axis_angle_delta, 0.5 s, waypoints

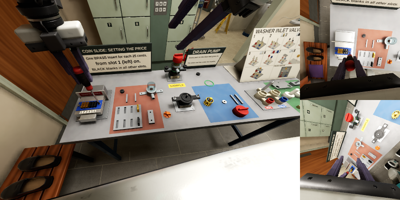R 428 -160 350, 50 32 -80, -81 -16 -57, 54. L 481 158 211, 0 2 -100, 12 -99 -2, 29. Base. Head -13 52. Camera 143 -17 452, 61 -14 -78, -22 -98 0

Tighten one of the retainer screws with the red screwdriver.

right position: 0.1 0.0 0.0; rotation: 0.11 0.22 0.97 0.1
left position: -0.3 0.0 -0.5; rotation: -0.01 0.02 -1.00 68.9; gripper: 0.0
base: 0.0 0.0 0.0
